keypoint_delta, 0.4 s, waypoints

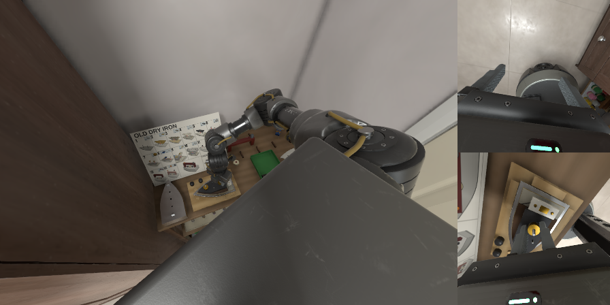R -43 747 344, 0 100 0, 84 0 -54, 24. L -277 1038 -444, 0 100 0, -32 0 95, 110. Base. Head -40 55. Camera 1608, 0 82 57, 100 0 0

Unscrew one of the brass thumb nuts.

R500500499502500461497500539 L500500500 B500500500
